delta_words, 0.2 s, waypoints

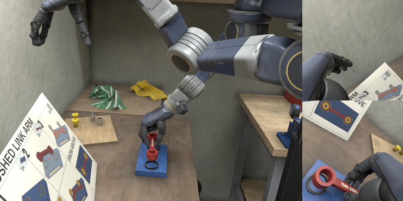R 22 478 800, 0 100 -1, -100 0 8, 8, tips 15 34 125, 25 57 126, 6 59 125, -10 43 56, -22 41 51. L -212 122 682, 0 100 0, 100 0 -3, 96, tips 15 12 123, 21 -106 124, 4 -106 125, -13 -107 122, -28 -104 102. Base. Camera 1415, 1 37 93, 100 -4 0

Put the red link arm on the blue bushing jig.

R right 1 up 2 near 1 close 8t505524491i496486494m499490495r500499500l500500500 L right 0 tipaway 0 B500500500
